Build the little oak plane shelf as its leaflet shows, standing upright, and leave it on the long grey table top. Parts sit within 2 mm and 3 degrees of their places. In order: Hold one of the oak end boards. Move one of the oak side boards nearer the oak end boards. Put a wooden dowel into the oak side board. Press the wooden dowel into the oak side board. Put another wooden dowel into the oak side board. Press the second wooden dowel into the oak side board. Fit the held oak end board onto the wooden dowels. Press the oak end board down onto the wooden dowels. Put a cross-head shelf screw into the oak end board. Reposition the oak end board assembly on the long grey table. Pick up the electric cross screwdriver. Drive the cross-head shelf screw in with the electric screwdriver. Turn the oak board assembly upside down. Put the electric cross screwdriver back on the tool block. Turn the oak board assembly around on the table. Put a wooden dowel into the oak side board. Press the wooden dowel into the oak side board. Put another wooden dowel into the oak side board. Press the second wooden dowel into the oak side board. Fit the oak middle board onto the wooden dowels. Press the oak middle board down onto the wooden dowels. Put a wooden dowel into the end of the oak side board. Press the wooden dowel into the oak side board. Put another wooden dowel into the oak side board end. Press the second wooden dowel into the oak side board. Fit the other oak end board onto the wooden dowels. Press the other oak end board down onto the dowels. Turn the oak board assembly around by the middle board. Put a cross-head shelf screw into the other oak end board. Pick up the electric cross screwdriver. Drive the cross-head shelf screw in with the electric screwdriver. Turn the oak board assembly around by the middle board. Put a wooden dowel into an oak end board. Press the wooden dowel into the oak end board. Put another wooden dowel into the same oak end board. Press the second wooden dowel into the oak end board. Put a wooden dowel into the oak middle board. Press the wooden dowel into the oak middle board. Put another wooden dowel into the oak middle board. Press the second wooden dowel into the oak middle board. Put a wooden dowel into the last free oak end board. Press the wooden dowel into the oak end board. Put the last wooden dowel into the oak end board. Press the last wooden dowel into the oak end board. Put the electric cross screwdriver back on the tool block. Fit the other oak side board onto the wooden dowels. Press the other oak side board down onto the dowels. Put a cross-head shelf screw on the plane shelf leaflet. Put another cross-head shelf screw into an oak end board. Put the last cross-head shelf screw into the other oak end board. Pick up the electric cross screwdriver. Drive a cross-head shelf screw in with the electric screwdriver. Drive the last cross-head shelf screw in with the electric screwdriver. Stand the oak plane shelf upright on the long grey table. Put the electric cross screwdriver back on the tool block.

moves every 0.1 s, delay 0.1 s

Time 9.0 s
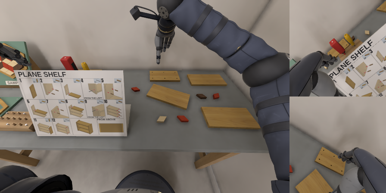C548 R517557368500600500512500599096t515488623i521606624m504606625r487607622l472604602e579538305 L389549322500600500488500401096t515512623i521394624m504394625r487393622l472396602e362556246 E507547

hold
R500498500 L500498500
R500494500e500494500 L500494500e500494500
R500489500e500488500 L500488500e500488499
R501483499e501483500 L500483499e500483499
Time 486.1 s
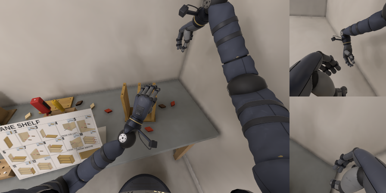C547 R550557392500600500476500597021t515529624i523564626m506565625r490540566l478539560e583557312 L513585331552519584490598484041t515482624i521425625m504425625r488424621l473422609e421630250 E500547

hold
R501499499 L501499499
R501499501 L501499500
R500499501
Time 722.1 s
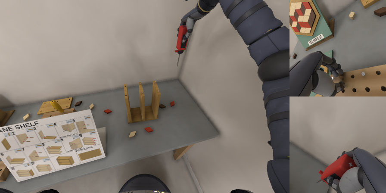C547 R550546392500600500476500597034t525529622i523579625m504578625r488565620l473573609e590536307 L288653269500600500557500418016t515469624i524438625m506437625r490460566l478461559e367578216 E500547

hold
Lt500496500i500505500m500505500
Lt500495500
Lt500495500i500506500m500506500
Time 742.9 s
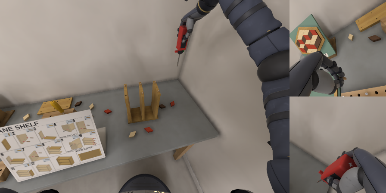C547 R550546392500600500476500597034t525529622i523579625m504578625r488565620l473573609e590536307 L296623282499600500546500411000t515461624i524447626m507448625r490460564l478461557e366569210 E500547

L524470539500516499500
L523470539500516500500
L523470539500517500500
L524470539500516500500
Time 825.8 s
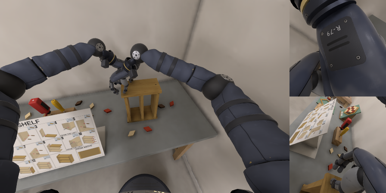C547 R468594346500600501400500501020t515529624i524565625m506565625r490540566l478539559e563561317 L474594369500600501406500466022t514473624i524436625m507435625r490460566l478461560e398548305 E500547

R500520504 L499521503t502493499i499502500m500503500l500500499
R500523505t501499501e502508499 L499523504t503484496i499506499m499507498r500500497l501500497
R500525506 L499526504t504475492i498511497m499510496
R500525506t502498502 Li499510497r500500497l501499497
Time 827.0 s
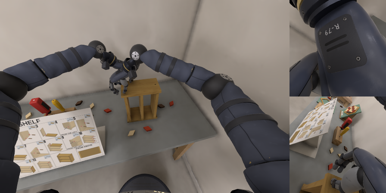C547 R468594347500600502400500501019t514530624i524565625m506565625r490540566l478539559e562560318 L474595370502600502406503466008t516463622i523440624m506438624r490460565l479461560e398549306 E500547

Rt504493502 Lt498520504i503484504
Lt498522504i503483504
Lt498523504i503483504m500493503
Rt505493502 Lt497523504i503482504
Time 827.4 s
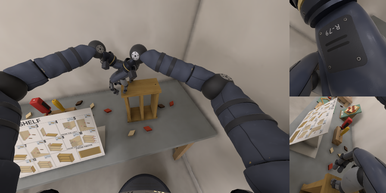C547 R468594347501600502400501501020t513530624i524565625m506565625r490540566l478539559e562560318 L474594371502600503406503466013t516465623i523439625m506435625r490460566l479461560e398549306 E500547

Lt497524503i503481503
Lm501495502
R501524507t506493502 L496526504t498523502i503482502
R501512506t506492502 L496514503t498523502i502482502m501496501
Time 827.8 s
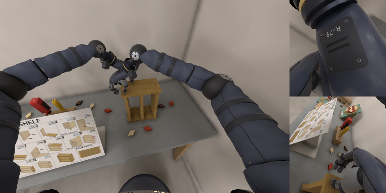C547 R468594347501600502400501501020t514530624i524565625m506565625r490540566l478539559e562560319 L474594370502600502406503466020t515469624i524436626m506433626r490460566l479461560e398549306 E500547

R503499505 L499501503m501497501
R517493505 L514495505i501489501m500499500e511490506
R534489505t501496500 L533491505t501491499i500495500m500502499
R546491505t497504499e535499494 L546490504t502483499i499511499m499504499
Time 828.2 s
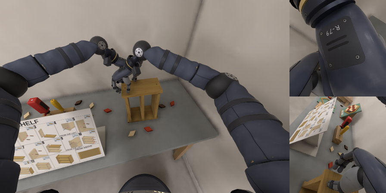C547 R474591346501600500400501501027t519523626i524565625m506565625r490540566l478539559e567559315 L479592369501600500406501467050t513490626i526420628m507430627r490460566l479461560e402546303 E500547

R549496505t496506498e536499492 L549495504t502483499i498514498m499504499
R547500507e535503490 L547500507t501490499i498512498
R544501509e533503489 L544502509
R544501509e531503488 L544501510
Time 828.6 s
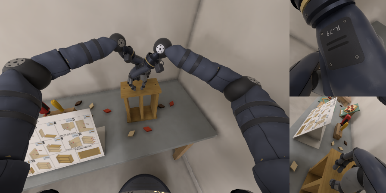C547 R494590350500600500400500501021t516528624i524565625m506565625r490540566l478539559e581560312 L499590372500600500406500467023t515472625i524434626m506435626r490460566l479461560e416544312 E500547

R544501507e528502488 L544501508i500501500
R537504505 L537503504
R526507503 L526506503
R511506502 L512505502
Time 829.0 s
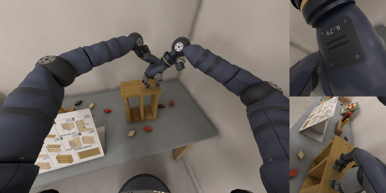C547 R511591352500600500400500501021t515529624i524565625m506565625r490540566l478539559e593561307 L516591375500600500406500467021t515471625i523435625m506435626r490460566l479461560e433544316 E500547

R501503502 L502503501
R498501501
hold
L500501499
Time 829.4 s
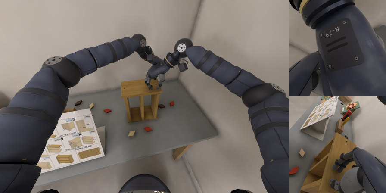C547 R513592353500600500400500501021t515529624i524565625m506565625r490540566l478539559e596562306 L519592375500600500406500466021t515471625i523435625m506435626r490460566l479461560e438545316 E500547

R501503500 L501503500
R500507500 L500506501
R499509501 L499508501
R500508501 L499509501
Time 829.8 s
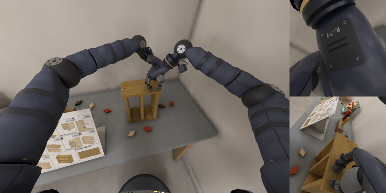C547 R513593353500600500400500501021t515528624i524565625m506565625r490540566l478539559e595562306 L518593376500600500406500466021t516471624i523435625m506435626r490460566l479461560e437546316 E500547

R500511501 L499512501
R500514503t500501500 L500515502
R500517503 L500517503
R500520504 L500520504t501503501
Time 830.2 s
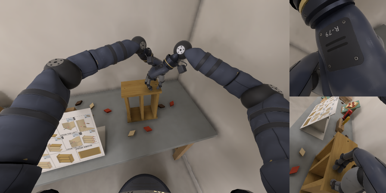C547 R513594354500600501400500501022t514528624i524564625m506565625r490540566l478539559e595563307 L518594377500600501406501466019t514470624i523435625m506435626r490460566l479461560e437547318 E500547

R500523504t501502501 L500522504
R501525505t502503501i500501501 L500525505
R501525505
Rt502504501i500502501 Lt503505502
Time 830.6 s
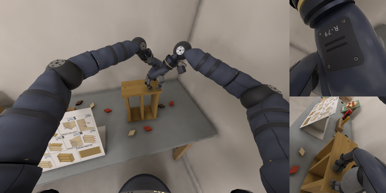C547 R513594355501600502400501501022t513527624i523563625m506565625r490540566l478539559e595563309 L518594378500600501406501466019t513469623i523435625m506435626r490460566l479461560e438548319 E500547

Rt503504501 L500525506
Lt503506502
Rt504504500i501503501 Lt504506503
Lt504507503
R500524505t504504499 L500522505
R501511504 L500511504t504508502
R503497504t504505499 L497497503t505508502e493493499
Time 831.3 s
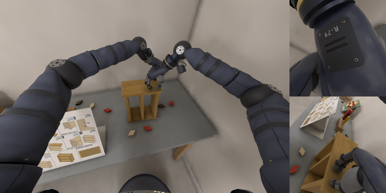C547 R513594355501600502400501501021t514528625i524564625m506565625r490540566l478539559e595563309 L519594377500600501406500466019t514469624i523435625m506435626r490460566l479461560e438548319 E500547

R517486505i501503500 L482486500t505508502e479487497
R530477504t500499500i500501500 L468477494t501504501
R533478502t498497500i500499499 L466477489t499499499
R527484501e514490492 L471484491t497495499
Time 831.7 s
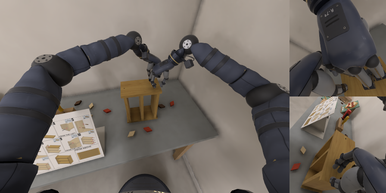C547 R520588354500600500400500501018t517532624i524567626m506565625r490540566l478539559e598560303 L511588374500600500406500466026t518476626i523435625m506435626r490460566l479461560e430543314 E500547

R516493503 L484494498t497495499
R506500504 L496501502t498497499
L501502502
L500501500
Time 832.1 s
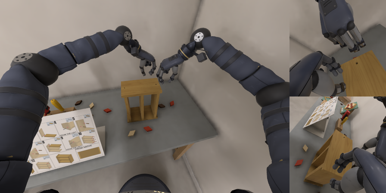C547 R528584355500600500400500501021t516529624i524565625m506565625r490540566l478539559e602558302 L504584373500600500406500466021t515472625i523435625m506435626r490460566l479461560e423541313 E500547

hold
hold
R499501499 L500500499
hold
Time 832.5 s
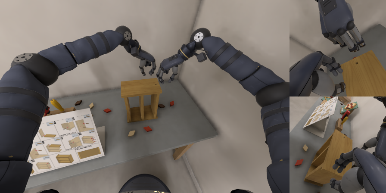C547 R528584355500600500400500501021t516529624i524565625m506565625r490540566l478539559e602558302 L503584373500600500406500466021t515471624i523435625m506435626r490460566l479461560e423541313 E500547

R500501499 L500501500
R500500499
hold
hold
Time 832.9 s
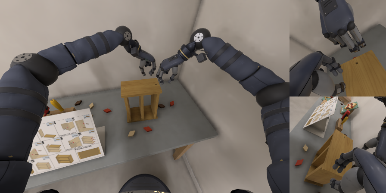C547 R528584355500600500400500501021t516529624i524565625m506565625r490540566l478539559e602558302 L503584373500600500406500466021t515471624i523435625m506435626r490460566l479461560e422541313 E500547

Lt500501500i500498500m500501499
Lt499509502i499488503m500508494
Lt500524502i498474502m499521476
Lt500531500i494467499m500521460
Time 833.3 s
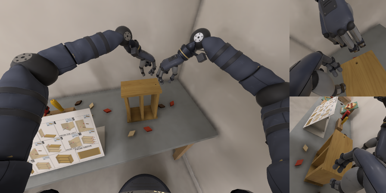C547 R528584355500600500400500501021t516529624i524565625m506565625r490540566l478539559e602558302 L503584373500600500406500466028t514477626i523427628m506441621r490460566l479461560e422541313 E500547

Lt501530497i495473496m500511463
Lt500519497i494485496m501500476
Lm501499489
Lt500504499
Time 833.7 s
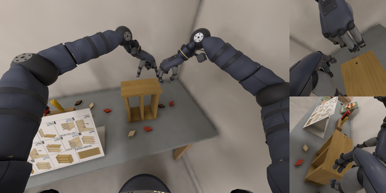C547 R528584355500600500400500501021t516529624i524565625m506565625r490540566l478539559e602558302 L503584373500600500406500466069t515510624i516395624m506456578r490460566l479461560e422541313 E500547

Lm500500498
R501498502500503500500 L491498498500497500500t500488501i500508501
R503493507500508500500 L475496495500492500500t500488502i500511502
R504489511500513500500 L460493492500487500500t500487501i500512501e461486484
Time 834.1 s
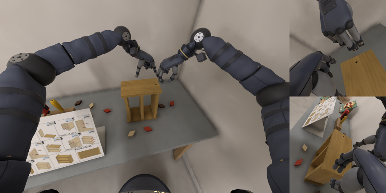C547 R528584356500600500400500504021t516529624i524565625m506565625r490540566l478539559e602558302 L500584372500600500407500463062t515505624i515401626m506456574r490460566l479461560e420541312 E500547

R504487513500516500500 L451491489500484500500t500491496i500506499
R505486514500517500500 L448490489500482500500t500490490i500503498
R506485515501517500500 L449491489499482500500t501488483i500507489
R506486516501517500500 L450491490499482500500t501491486i500510483
